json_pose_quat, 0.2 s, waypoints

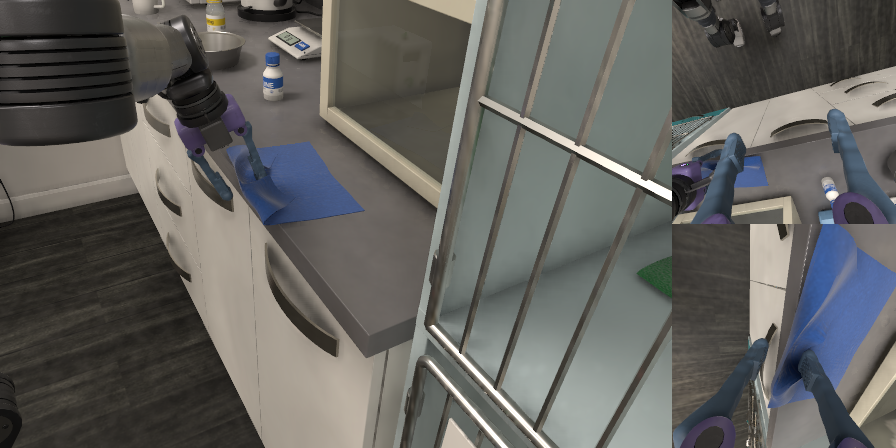R 581 -97 920, 35 -5 -93, 93 -13 36, 40. L 438 151 1076, 0 0 -100, 0 100 0, 100. Camera 350 -750 1322, 43 70 -57, 87 -49 5
{"right": {"position": [0.581, -0.097, 0.920], "rotation": [0.136, 0.741, 0.647, 0.121], "gripper": 0.040}, "left": {"position": [0.438, 0.151, 1.076], "rotation": [0.000, 0.001, -1.000, 0.000], "gripper": 0.100}}

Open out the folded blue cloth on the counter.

{"right": {"position": [0.616, -0.100, 0.944], "rotation": [0.048, 0.752, 0.657, 0.041], "gripper": 0.036}, "left": {"position": [0.438, 0.150, 1.077]}}
